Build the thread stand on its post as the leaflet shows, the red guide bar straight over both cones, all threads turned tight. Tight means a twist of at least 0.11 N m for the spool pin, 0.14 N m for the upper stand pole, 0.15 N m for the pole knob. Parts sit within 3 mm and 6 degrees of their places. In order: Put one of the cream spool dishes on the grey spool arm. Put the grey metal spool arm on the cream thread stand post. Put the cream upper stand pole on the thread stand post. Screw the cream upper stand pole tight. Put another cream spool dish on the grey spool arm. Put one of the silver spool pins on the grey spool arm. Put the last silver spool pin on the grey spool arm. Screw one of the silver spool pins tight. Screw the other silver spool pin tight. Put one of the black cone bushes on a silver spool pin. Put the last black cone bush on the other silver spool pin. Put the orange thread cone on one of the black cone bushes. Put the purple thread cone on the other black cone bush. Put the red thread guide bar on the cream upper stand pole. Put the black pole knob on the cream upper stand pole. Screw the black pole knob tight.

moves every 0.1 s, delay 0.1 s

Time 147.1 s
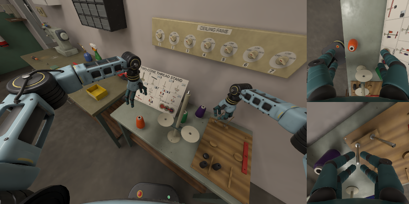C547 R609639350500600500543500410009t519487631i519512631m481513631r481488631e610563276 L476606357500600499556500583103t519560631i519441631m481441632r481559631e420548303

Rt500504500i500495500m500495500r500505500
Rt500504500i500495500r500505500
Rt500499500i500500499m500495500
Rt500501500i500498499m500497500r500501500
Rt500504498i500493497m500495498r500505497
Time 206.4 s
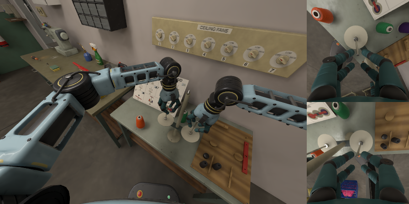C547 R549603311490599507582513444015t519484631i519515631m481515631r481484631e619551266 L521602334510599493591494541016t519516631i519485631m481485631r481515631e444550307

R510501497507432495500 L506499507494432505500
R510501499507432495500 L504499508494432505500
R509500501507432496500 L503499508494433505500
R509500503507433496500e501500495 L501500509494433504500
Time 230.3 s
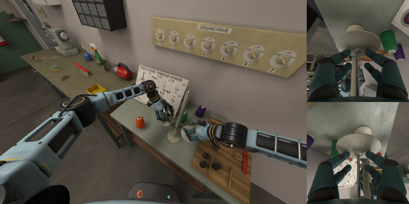C547 R549626317463578549420500440035t518475631i519525631m481525631r481476631e626558245 L522626337555579473545500590029t518522631i519478631m481478631r481522631e432572304

L499498501500460500500t500500501i500498501m500498501r500502501
L500499501500460500500
L500499501500462499500i500494502
L500499500500466499500
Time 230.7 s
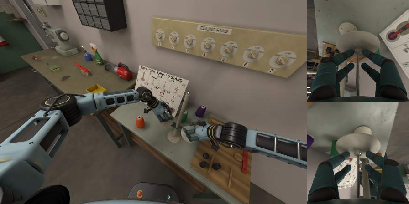C547 R549626317463579549420500440035t518475631i519525631m481525631r481476631e627558245 L522626339560580497505500600019t518519630i519483630m481484630r481516629e422568303

L499500500500477499500
L499502499
hold
hold
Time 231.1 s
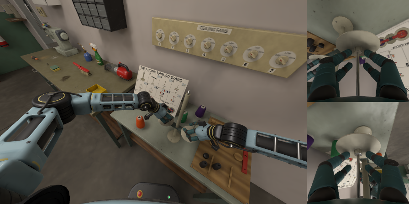C547 R549626317463579549420500440035t518475631i519525631m481525631r481476631e627558245 L522627340558579519469499595026t518521631i519479631m481479631r481521631e420565303

hold
Lt500494500i500506500m500506500r500495500
Lt500496499i500504499m500504499r500497499
L500501500t500489496i500517494m500517494r500484494
Lt500480491i500531485m500530485r500470486
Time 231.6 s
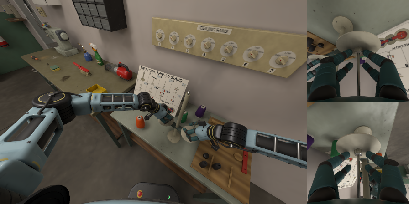C547 R549626317463578549420500440035t518475631i519525631m481525631r481476631e627558246 L522627339558579520468500595020t518517631i519481631m481482631r481518631e420565303

L500500500t500476487i500536478m500535478r500465479
Lt500482492i500526486m500519489r500481490
Lt500488496i500518493m500509496r500491497
Lt500491497i500514494m500506498r500495498
Lm500506498
Li500515494
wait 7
L499499499500505499500
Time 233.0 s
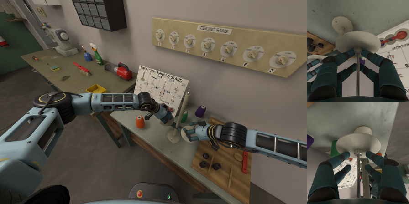C547 R549626317463579549420500440035t518475631i519525631m481525631r481476631e627558245 L522627340558579520468500595012t518514630i519486630m481494627r481506627e420565303

L500499498500511499500
L500500498500515499500
L500500498500517500500
L499500498500517500500
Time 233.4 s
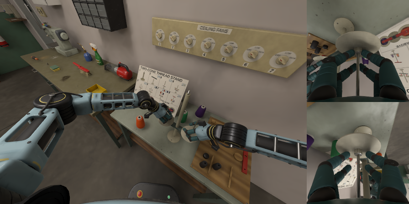C547 R549626317463579549420500440035t518475631i519525631m481525631r481476631e627558245 L522627339560579512480500598013t518514630i519486630m481494627r481506627e421565302

L499500498500517500500t500488495i500520491m500510494r500490495
L499500497500517500500t500489496i500518492m500509496r500492496
L499500498500516500500t500487495i500522490m500512494r500488494
L499499498500512500500t500485494i500525487m500515492r500485492
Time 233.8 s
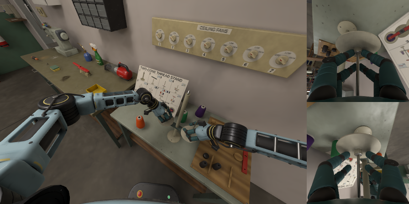C547 R549626317463579549420500440035t518475631i519525631m481525631r481476631e627558245 L522627339561579500500500600012t519514629i519486630m481495627r481506627e422567303

Lt500482492i500529484m500518489r500482489
Lt499480491i500532481m500521486r500479487
Lt499478489i500535477m500524483r500476484
hold
hold
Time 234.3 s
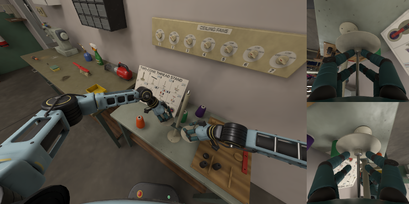C547 R549626317463579549420500440035t518475631i519525631m481525631r481476631e627558245 L522627338561579495508500600011t519513629i519486630m481495627r481505627e424569303

Lt500489495i500519491m500513493r500487493
Lt500500501i500499500m500499500r500501500
L499498498t500502500i500498500m500498500r500502500
Lt500504500i500496500m500496500r500504500
L500498499t500509500i500492500m500488502r500511502
Lt499511501i500491501m500486503r500513503
